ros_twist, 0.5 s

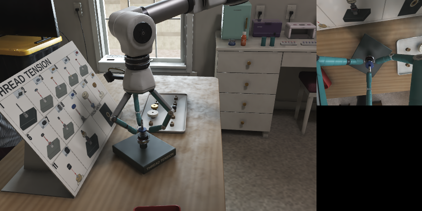R 570 -42 60, 0 0 -100, -47 -88 0, 39, tips 0 -25 166, 23 13 167, -23 12 167. Base. Camera 300 582 494, 30 -84 -45, -95 -32 -3

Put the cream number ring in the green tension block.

twist: {linear: {x: -0.001, y: 0.001, z: 0.036}, angular: {x: 0.00, y: 0.00, z: 0.00}}
gripper: {position: 0.045}
thumb: {thumb_x: 0.000, thumb_y: 0.000, thumb_z: 0.000}
index: {index_x: 0.000, index_y: 0.000, index_z: 0.000}
middle: {middle_x: 0.000, middle_y: 0.000, middle_z: 0.000}
cmd_vel: {linear: {x: 0.000, y: 0.000}, angular: {z: 0.000}}
